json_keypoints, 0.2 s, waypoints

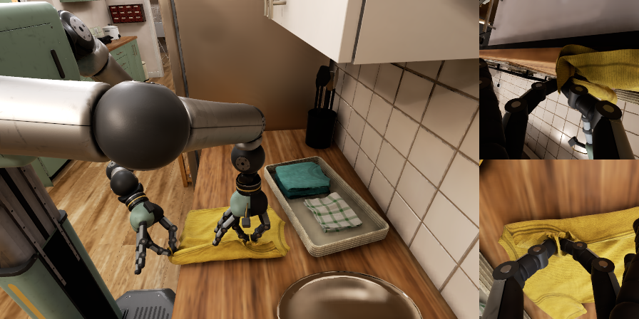R 541 -75 983, -1 -11 -99, -100 5 1, 1, tips 0 -12 145, 23 88 140, 0 7 148, -23 88 140. L 319 -74 948, 59 -64 -50, 66 74 -16, 0, tips 0 10 146, 23 -87 141, 0 -7 148, -23 -87 141. Base. Camera 524 -529 1524, 0 84 -55, 100 -3 -4
{"right": {"points": [542.4, -61.2, 1102.2, 551.7, -75.5, 983.0, 530.3, -74.4, 983.1], "thumb": [0.0, -12.4, 145.1], "index": [23.0, 87.7, 139.9], "middle": [0.0, 6.7, 147.7], "ring": [-23.0, 88.5, 139.8]}, "left": {"points": [248.2, 2.6, 1008.0, 325.5, -66.4, 946.5, 312.4, -81.1, 949.8], "thumb": [0.0, 10.4, 146.3], "index": [23.0, -86.8, 141.5], "middle": [0.0, -6.9, 148.5], "ring": [-23.0, -86.8, 141.5]}, "base": [0.0, 0.0, 0.000]}

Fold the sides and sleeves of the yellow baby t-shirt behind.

{"right": {"points": [542.8, -48.5, 1099.7, 551.2, -68.3, 981.3, 531.2, -66.8, 981.3], "thumb": [0.0, -7.2, 143.1], "index": [23.0, 87.8, 139.8], "middle": [0.0, -1.1, 143.2], "ring": [-23.0, 88.4, 139.9]}, "left": {"points": [247.9, 6.5, 1007.5, 324.2, -62.3, 944.7, 312.6, -77.5, 950.4], "thumb": [0.0, -0.3, 141.8], "index": [23.0, -88.7, 140.2], "middle": [0.0, 8.9, 141.6], "ring": [-23.0, -88.7, 140.2]}, "base": [0.6, 0.0, 0.000]}
